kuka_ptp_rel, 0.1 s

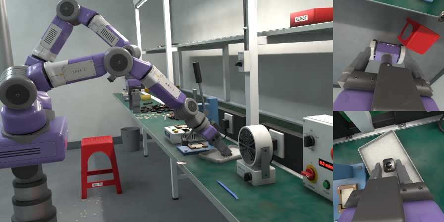R joints -5 73 -16 63 -40 5 37, 725 -162 24, 64 0 -77, 0 -100 -1, 42. L joints -33 35 -17 107 -13 46 29, 427 47 184, 0 0 -100, 0 -100 0, 94. Torso joints 193. Camera 225 -1368 397, 23 96 -16, 97 -24 -6

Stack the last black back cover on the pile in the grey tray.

R: PTP_REL {A1 -0.97, A2 -1.13, A3 -1.06, A4 1.93, A5 0.25, A6 -0.74, A7 0.60}
L: PTP_REL {A1 -0.02, A2 -0.07, A3 -0.01, A4 0.09, A5 -0.02, A6 -0.04, A7 0.02}
